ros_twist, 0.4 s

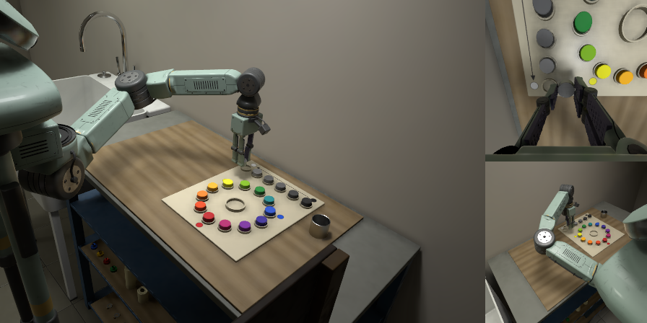R 737 -155 82, -1 0 -100, -100 0 1, 28. Base. Camera -28 -850 678, 64 58 -51, 71 -70 9

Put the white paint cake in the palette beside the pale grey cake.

twist: {linear: {x: 0.083, y: 0.037, z: -0.021}, angular: {x: 0.00, y: 0.00, z: 0.00}}
gripper: {position: 0.020}
cmd_vel: {linear: {x: 0.000, y: 0.000}, angular: {z: 0.000}}
